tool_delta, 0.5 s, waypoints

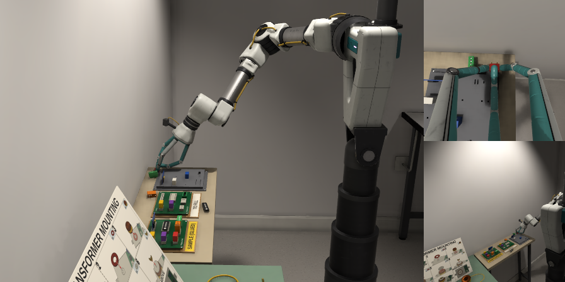R -192 727 1772, -55 84 -2, 41 29 87, 27, tips 0 -20 199, 18 11 199, 16 -9 181. Base. Camera 1537, 0 33 95, 100 0 0

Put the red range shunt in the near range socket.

R500500500500500500482t500509499i489493498m500500500 B500500500
